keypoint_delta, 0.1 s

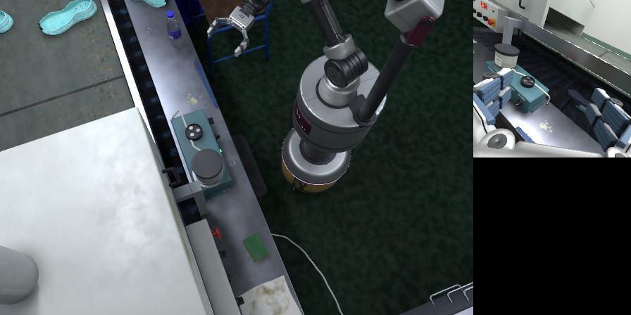R -72 1375 1025, -60 20 -77, -80 -13 59, 120. Camera 1726, -1 93 37, 100 1 0

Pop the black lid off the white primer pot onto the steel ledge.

R495502448503514504501518502
